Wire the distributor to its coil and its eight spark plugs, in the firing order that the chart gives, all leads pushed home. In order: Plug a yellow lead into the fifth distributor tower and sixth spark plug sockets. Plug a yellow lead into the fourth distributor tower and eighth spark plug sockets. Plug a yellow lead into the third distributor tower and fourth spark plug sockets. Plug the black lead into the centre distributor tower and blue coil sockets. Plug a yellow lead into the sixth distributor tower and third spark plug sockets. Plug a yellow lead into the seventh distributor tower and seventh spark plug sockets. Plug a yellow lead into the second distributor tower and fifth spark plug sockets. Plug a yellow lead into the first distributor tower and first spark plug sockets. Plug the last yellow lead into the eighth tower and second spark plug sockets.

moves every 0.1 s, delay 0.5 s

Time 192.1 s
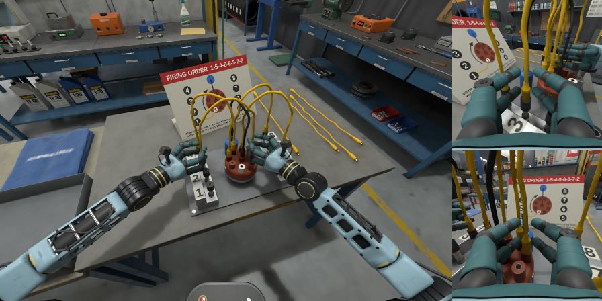C549 R528606352438503578578501562018t519482631i519517631m481517631r481483631e603606244 L483606343567509573574498432020t519518631i519482631m481482631r481518631e396599244 E500549

R515494480 L484493481m500501500
R523491471 L476488474
R531487463499499499500 L471481469499501501500
R532483463496497496500 L475481473498503503500
R527480471493494494500 L485488483496504504500
R516481484492492492500 L495499497495504505500
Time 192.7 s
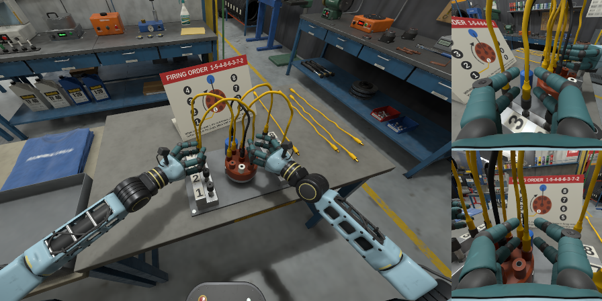C549 R529606351438503578578501562021t519482631i519519631m481519631r481481631e604605242 L482606342567509573574498432021t519519631i519482631m481481631r481519631e395598243 E500549

R507485497491492492500 L503506509494503506500
R500488505491493492500t500493500i500506500m500506500r500493500 L507510514493503507500t500506500i500493500m500493500r500506500
R497489508492493492500 L509510514493503507500e499489531
R497489506492493491500 L508507511492503509500e498485530
R497488503492492490500t500498500m500503500 L506502507490502511500e498482528
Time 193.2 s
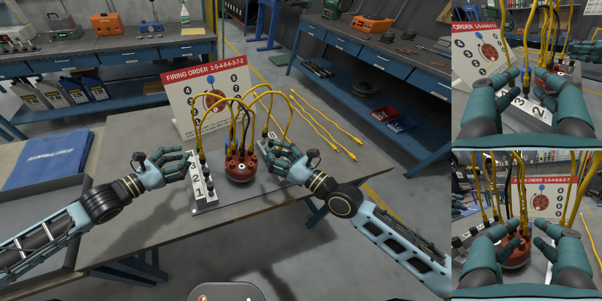C549 R542601337436509576577501564021t519482631i519519631m481519631r481482631e620589233 L471600331569513571572498431021t519519631i519482631m481482631r481519631e384583235 E500549

R498488499491492490500 L503497502488502514500i500499500e498481524
R499487496491491490500 L500492498487503515500
R501488493492491490500 L496489495486503516500
R502488491493491490500 L493488493486504515500
R503489489493492490500 L491488493486505515500
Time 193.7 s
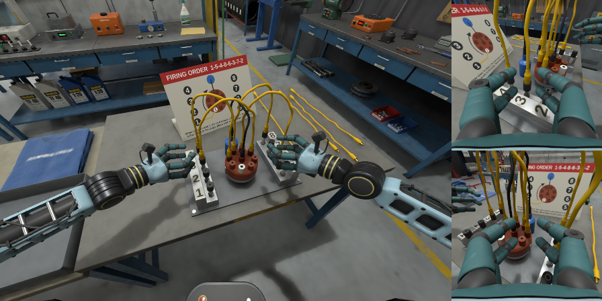C549 R542596338430527566569501572032t519475631i519524631m481524631r481476631e627574241 L474604336570527566569498428032t519524631i519476631m481476631r481524631e382577246 E500549

R504491488494492490500 L488488495487506516500
R504493489494492491500 L488490497488506515500
R504495490495493492500 L488493499490506512500
R503496493497494494500 L491496500493504508500
R502498495
